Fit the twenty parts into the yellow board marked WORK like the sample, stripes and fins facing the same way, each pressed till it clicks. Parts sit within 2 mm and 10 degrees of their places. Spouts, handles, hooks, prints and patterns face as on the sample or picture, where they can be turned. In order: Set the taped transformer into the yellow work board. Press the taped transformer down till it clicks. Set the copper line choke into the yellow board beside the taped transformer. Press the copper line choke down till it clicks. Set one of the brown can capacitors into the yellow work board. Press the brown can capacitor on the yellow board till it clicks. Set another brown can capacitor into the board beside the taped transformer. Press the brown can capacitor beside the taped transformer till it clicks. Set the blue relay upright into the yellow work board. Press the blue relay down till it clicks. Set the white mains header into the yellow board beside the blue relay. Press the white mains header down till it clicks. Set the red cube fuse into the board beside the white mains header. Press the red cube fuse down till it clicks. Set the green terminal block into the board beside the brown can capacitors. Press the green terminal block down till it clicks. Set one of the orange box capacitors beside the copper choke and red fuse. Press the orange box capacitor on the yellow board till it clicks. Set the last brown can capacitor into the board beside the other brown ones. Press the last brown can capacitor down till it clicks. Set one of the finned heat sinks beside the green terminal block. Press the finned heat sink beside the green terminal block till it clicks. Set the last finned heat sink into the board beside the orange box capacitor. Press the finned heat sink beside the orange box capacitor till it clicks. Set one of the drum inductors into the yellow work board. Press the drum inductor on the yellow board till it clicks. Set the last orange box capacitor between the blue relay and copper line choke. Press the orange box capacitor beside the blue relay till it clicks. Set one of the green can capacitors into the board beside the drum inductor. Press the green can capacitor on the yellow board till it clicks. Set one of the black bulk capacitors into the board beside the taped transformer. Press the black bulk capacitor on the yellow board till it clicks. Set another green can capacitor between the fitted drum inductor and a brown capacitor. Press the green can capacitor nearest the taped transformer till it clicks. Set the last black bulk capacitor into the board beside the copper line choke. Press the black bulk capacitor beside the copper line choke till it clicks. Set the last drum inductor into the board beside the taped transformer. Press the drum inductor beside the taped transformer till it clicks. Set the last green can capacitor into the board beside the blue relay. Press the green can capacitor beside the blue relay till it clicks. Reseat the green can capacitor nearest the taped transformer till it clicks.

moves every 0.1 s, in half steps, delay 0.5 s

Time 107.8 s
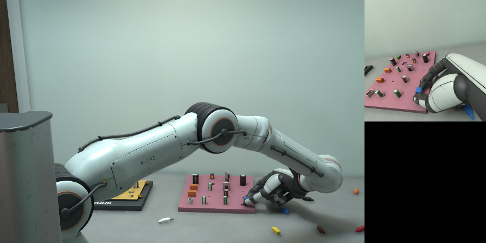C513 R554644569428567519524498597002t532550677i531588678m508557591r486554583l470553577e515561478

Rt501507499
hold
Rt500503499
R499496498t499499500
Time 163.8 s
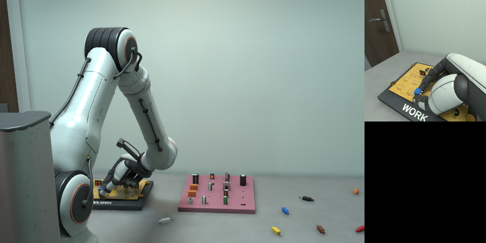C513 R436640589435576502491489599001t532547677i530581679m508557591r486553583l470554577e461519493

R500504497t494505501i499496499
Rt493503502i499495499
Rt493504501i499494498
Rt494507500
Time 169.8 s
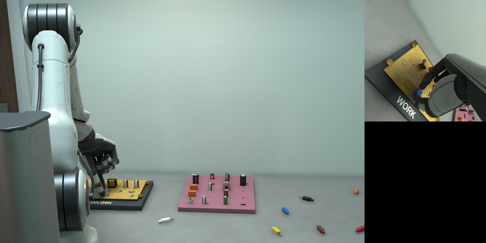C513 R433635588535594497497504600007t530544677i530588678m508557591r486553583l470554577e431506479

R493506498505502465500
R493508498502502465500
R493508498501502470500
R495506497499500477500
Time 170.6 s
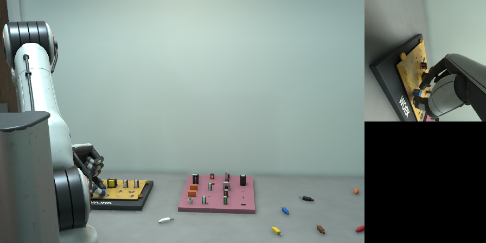C513 R431636589575566502500497600007t530544677i530588678m508557591r486553583l470554577e416516488

R503502500500502500500
R503504500500504500500
hold
hold
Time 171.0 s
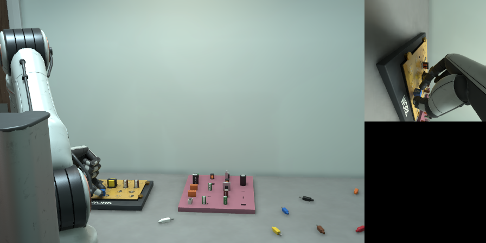C513 R431636588579562502499498600007t530544677i530588678m508557591r486553583l470554577e414518490

hold
Rt499505501i501497500
hold
Ri501497500
Ri500496500
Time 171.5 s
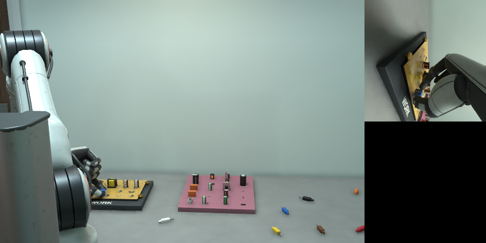C513 R431637589579561500501498600007t530544677i530588678m508557591r486553583l470554577e413519491

hold
Rt500501499i499496500
Rt501500499i499494498
Rt501499499
Rt501502499
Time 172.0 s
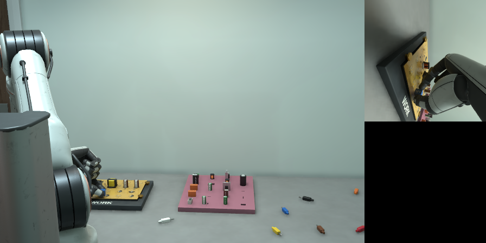C513 R431637589579561500501498600001t529548678i531585678m508557591r486553583l470554577e413519491

Rt502505499
Rt502509498
hold
hold
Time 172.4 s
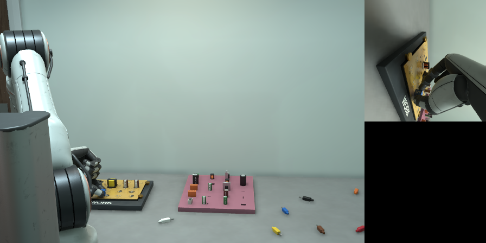C513 R431637589579561500501498600001t529547677i530581678m508557591r486553583l470554577e413519491

R502496499
R502492499
R502488499
R502486496
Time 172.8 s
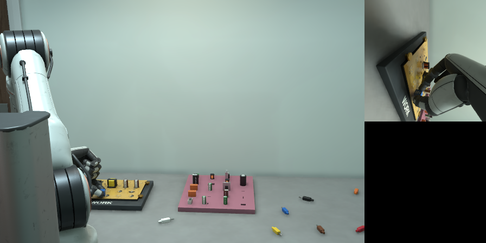C513 R431637589579561500501498600000t530547677i530581677m508557591r486553583l470554577e413519491

hold
R502496499
hold
hold
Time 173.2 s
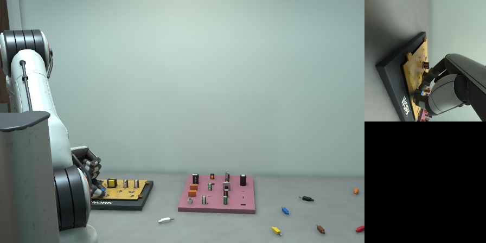C513 R431636589579561500501498600000t531548677i530582678m508557591r486553583l470554577e413519490

R503496497501500507500
R503494497500500516500
R504490499499502524500
R506490500497502531500
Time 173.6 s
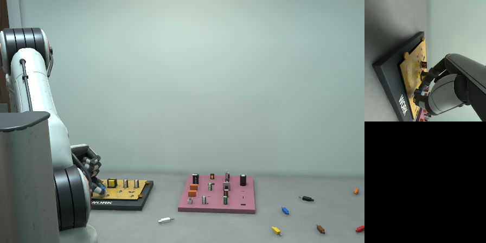C513 R431635589579562500501498600000t531548677i530582678m508557591r486553583l470554577e414518490

R506490500494502534500
R506490500493502535500
R506492500494502534500
R506492500494502534500
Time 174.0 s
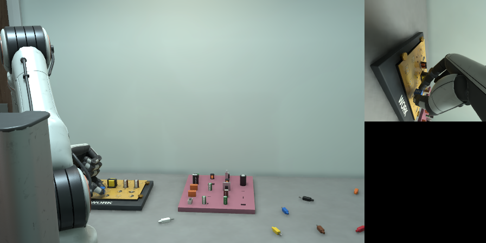C513 R431635589574567500502499600000t531548677i530582678m508557591r486553583l470554577e417515487

R506492500493504535500
R507492502493504535500
R507494502494504534500
R506498500494504534500
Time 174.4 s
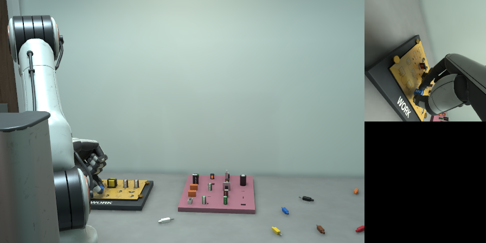C513 R431634589556583496503504600000t531548677i530582678m508557591r486553583l470554577e424510483

R506498498497506534500
R507498499500506534500
R506498498501506533500
R506500498503506531500
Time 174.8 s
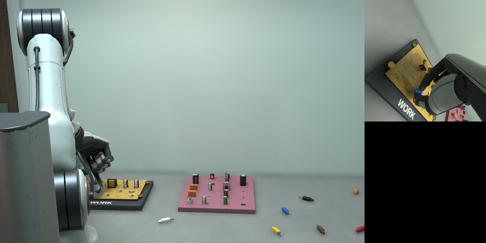C513 R430634589534594490503510599000t531548677i530582678m508557591r486553583l470554577e431508481

R505502496505504527500
R505504496505504525500
R503504495505504522500
R503504495505502522500
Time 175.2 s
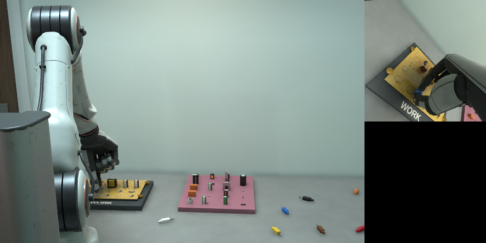C513 R430634590510599487504512599000t531548677i530582678m508557591r486553583l470554577e436507480

R502502496507502520500
R502502496505502519500
R502502496505504519500
R503502497508504522500
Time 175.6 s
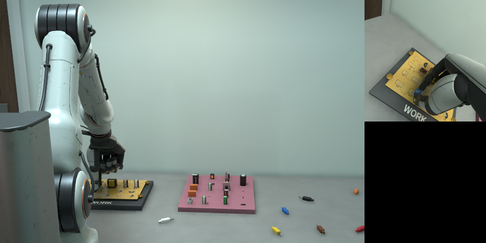C513 R430635590490599490505510599000t531548677i530582678m508557591r486553583l470554577e440506480

R502504496509502524500
R502506496511502525500
R503506497510502528500
R504506499510502531500
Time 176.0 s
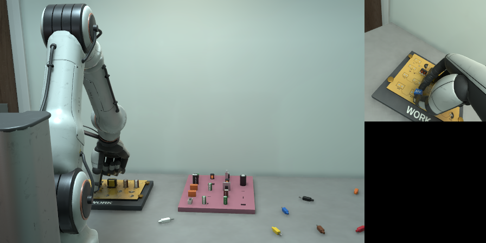C513 R430636589476597495505507600000t531548677i530582678m508557591r486553583l470554577e443507480

R504508499510500534500
R502508499509500532500
R502506499505500525500
R500504497503500516500
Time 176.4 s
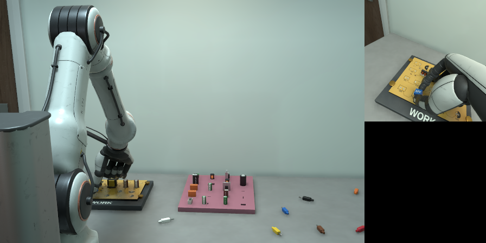C513 R429637589460592501506501600000t531548677i530582678m508557591r486553583l470554577e447508482

hold
R500500497500502503500
R502498499
hold
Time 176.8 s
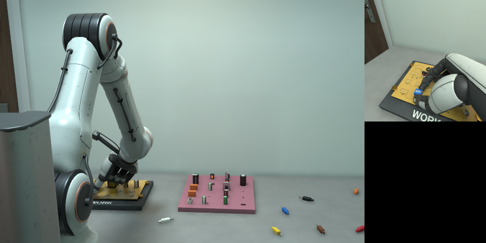C513 R429638590440580507507496600000t531548677i530582678m508557591r486553583l470554577e453513488

R500498500496498501500
R498500504483496499500
R500500506479496497500
R501500502487498497500
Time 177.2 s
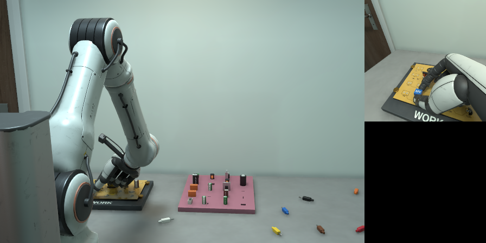C513 R428639590436577508507496600000t531548677i530582678m508557591r486553583l470554577e454514489

R502500499
hold
hold
hold
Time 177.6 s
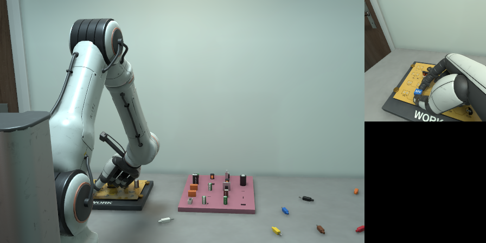C513 R428639590437577500506504600000t531548677i530582678m508557591r486553583l470554577e454515490

R500498497502502499500
hold
hold
R502500499
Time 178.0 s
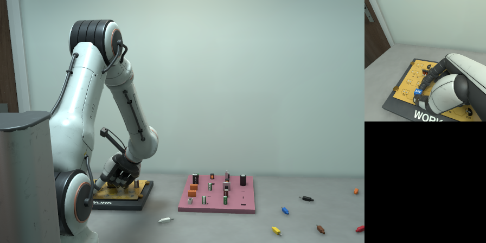C513 R428639590437578497505508600000t531548677i530582678m508557591r486553583l470554577e454515490

R502502499
R500502497
R500502497
hold
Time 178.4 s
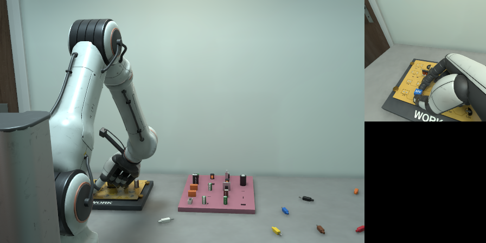C513 R428639590438578498506507600000t531548677i530582678m508557591r486553583l470554577e453515490

R502500499499500498500
hold
R499498498t498501501
hold
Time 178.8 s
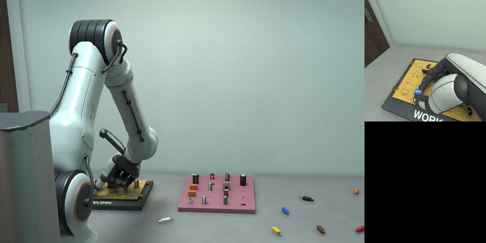C513 R428640590438578498506507600000t531548677i530582678m508557591r486553583l470554577e453515490

Rt499503501
Rt501506499
Rt503495499i500503500
Rt504497499i499503500
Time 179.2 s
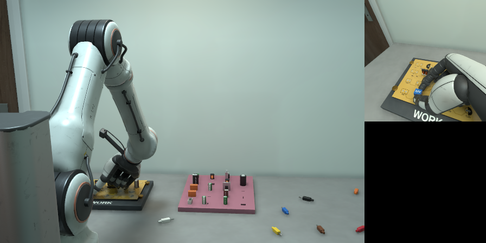C513 R429640590438579498506508600001t531548677i530582678m508557591r486553583l470554577e453515490

Rt504497499i499503500
Rt501496500i499503500
Rt499497500i500503500
Rt498498501i501503500
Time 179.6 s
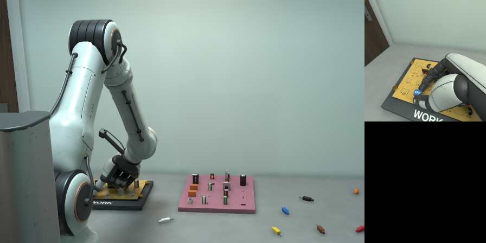C513 R428640590438579498506508600002t530546678i530581677m508557591r486553583l470554577e453515490

Ri502503500
Rt499500500i502504500
Rt499501500i501501501
Rt498503499i499499500
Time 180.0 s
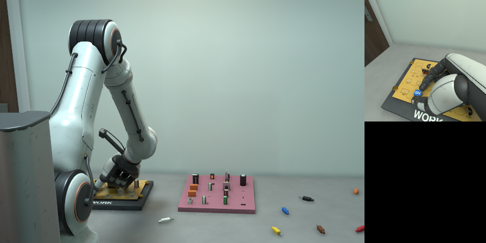C513 R428640590438579498506508600008t533541678i529584677m508557591r486553583l470554577e453515490

Rt498503499i499497500
Rt499503499i498497500
Ri499497500
R500498497i499499501
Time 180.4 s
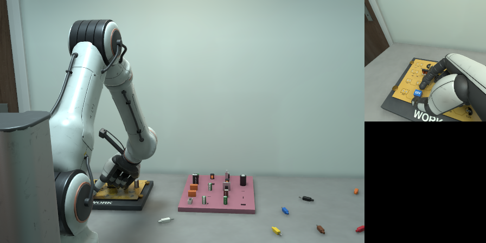C513 R428640590438579498506508600011t532541678i531588677m508557591r486553583l470554577e453515490

R502496496i500500501
R502492496i501503501
R500488497
R500482497i501501500
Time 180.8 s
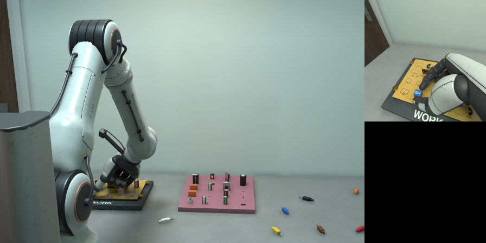C513 R428640590438578498506508600006t530544677i529585677m508557591r486553583l470554577e453515490

R500478497t499501500
R497474503502494493500
R492476509503486482500
R489482512504480473500
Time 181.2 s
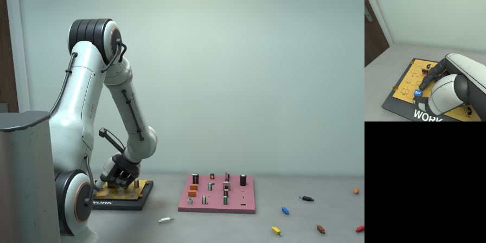C513 R429639590438578498506508600006t530544677i530587678m508557591r486553583l470554577e453514489

R489486512504476471500
R489490509505476472500
R489492509508478472500
R485492507510478471500
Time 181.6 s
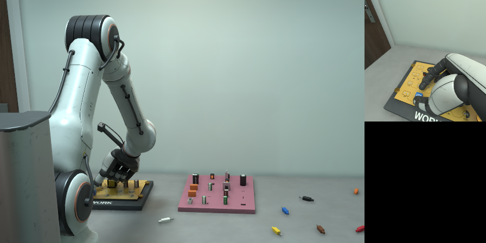C513 R428635591443582496502506600005t529545677i530586678m508557591r486553583l470554577e451512487

R487490506511478473500
R487492506511478473500
R488494505512480474500
R487494503512480474500
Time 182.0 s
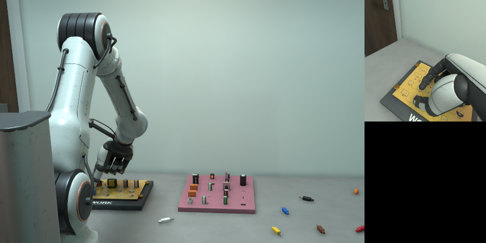C513 R427633593464593491486503599005t529545677i530586678m508557591r486553583l470554577e447511486

R488494502515480474500
R491498502512484480500
R496504498505492491500
R499508498
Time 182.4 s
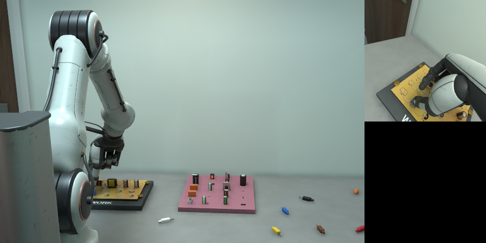C513 R425632595485599495470500595005t529545677i530586678m508557591r486553583l470554577e443509484

R500508497
R500510497
R500512497
R502514496
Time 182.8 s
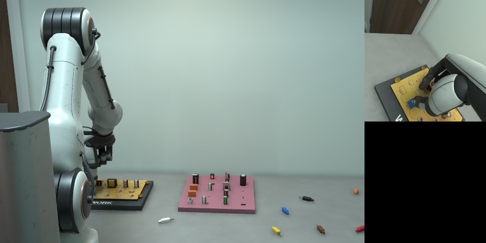C513 R424632596500600502459498591005t529545677i530586678m508557591r486553583l470554577e441508483

R500522494
R498528494
R496536493t499497501
R498538494t500494502
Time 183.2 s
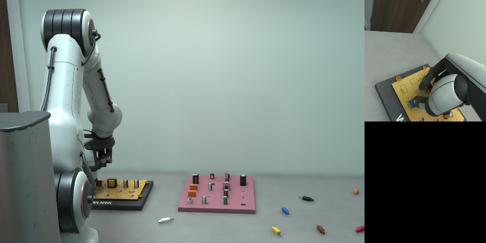C513 R423634596499600502460498591005t529546677i530586678m508557591r486553583l470554577e441509484

R496538495t501492503
Rt500489504
Rt500487504
Rt500484504
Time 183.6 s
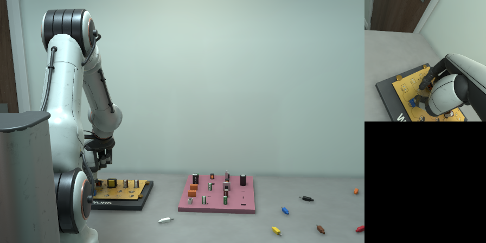C513 R424635595499600501460498592003t529548676i530586678m508557591r486553583l470554577e441509485

R496532493t500483503
R496520493t500483503
R504502492503494497500t500482502
R517480489504492499500t500480502
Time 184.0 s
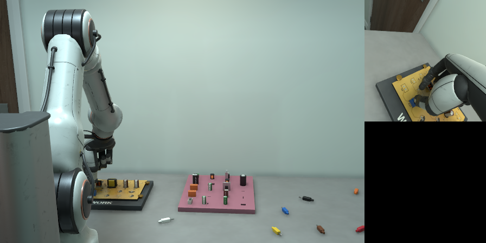C513 R424635596498600501461499592003t529547677i530586678m508557591r486553583l470554577e441509485

R544464484506486498500t501485500
R574460482506478495500t500506499
R594474476505470493500t500514498
R602486475504468492500t500515499
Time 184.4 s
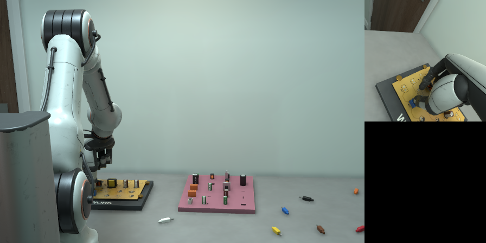C513 R424634595500600501459499591008t530542679i530586678m508557591r486553583l470554577e441509484

R606492474504466492500t500509499
R607496473505466493500
R607498473505466493500
R606500474505468493500
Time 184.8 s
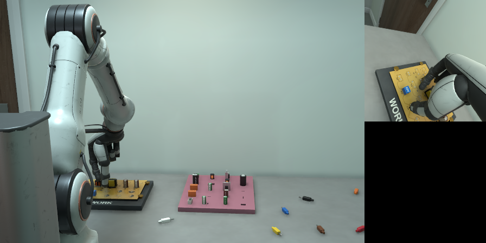C513 R438628592503600505445498583015t529536679i530586678m508557591r486553583l470554577e446507479

R607500473505468493500t500501500
R606502471505468493500
R605502472505468493500
R603506474505468493500
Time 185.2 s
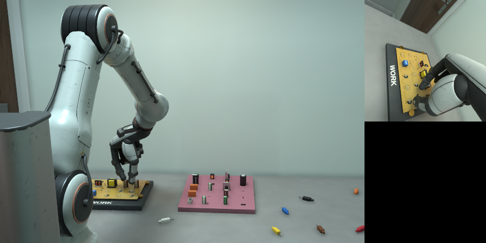C513 R461627587507599511425498566006t530545678i530586678m508557591r486553583l470554577e455508480

R594510476505470496500
R581514479505474496500
R568518482503480495500
R552520485502486496500
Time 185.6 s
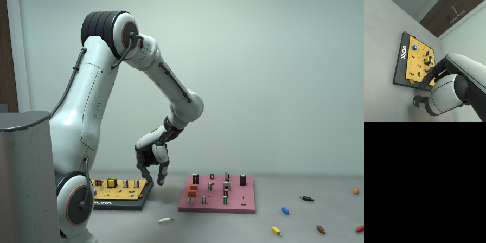C513 R483627582509598519411499546005t530546678i530586678m508557591r486553583l470554577e466512482

R535522489502490499500
R516520494
R507514496499498498500
R502504499
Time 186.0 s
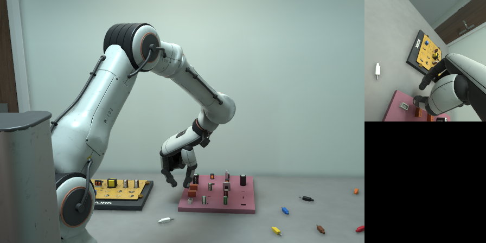C513 R501630578507597525404500527005t530546678i530586678m508557591r486553583l470554577e476519484

hold
hold
hold
hold
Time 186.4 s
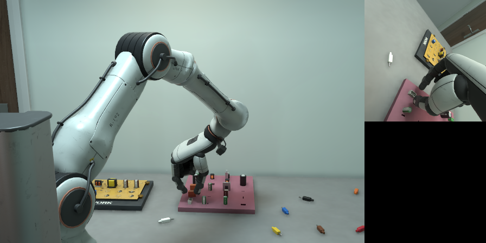C513 R506634577506596526403500522005t530546678i530586678m508557591r486553583l470554577e480522486

Rt500507500i499503500
hold
hold
hold
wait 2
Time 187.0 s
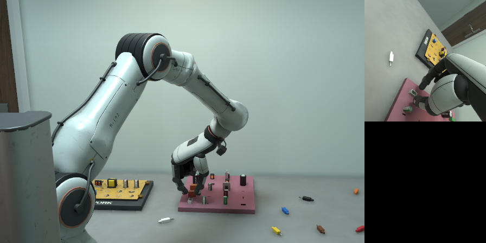C513 R506635577506596526403501522005t530546678i530586678m508557591r486553583l470554577e480522486

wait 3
R500510497
R502522496
R500526497
R499518498
R496514498
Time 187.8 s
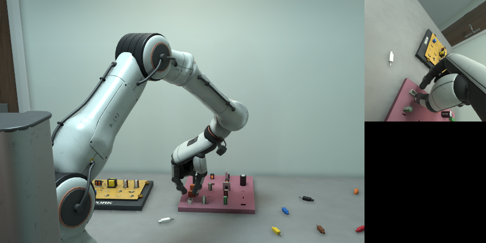C513 R506635577507596526403501523000t530552678i529589678m508557591r486553583l470554577e480522486

R496512498
hold
hold
Rt501500500
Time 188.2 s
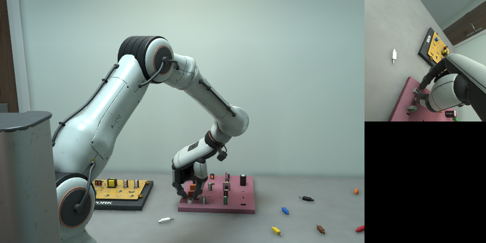C513 R507640577506596526403501523000t530552678i529589678m508557591r486553583l470554577e481524488

Rt503500500
hold
hold
hold
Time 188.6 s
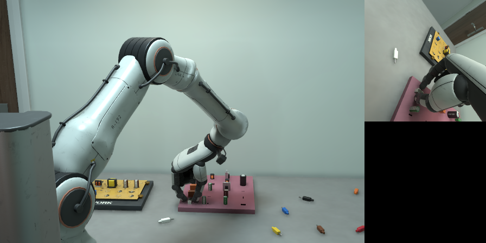C513 R506641577507596526403501523000t530552678i529589678m508557591r486553583l470554577e481525488

hold
hold
hold
hold
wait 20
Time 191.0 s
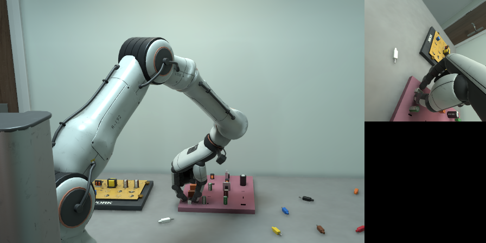C513 R506641577507596526403501522000t531552678i529589678m508557591r486553583l470554577e481525488

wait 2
Ri501497500
Ri501494499
Ri501493499
Ri500494498
Ri500494498
Ri500494498
Ri500494498
Ri499494498
R500502497
Rt502501499
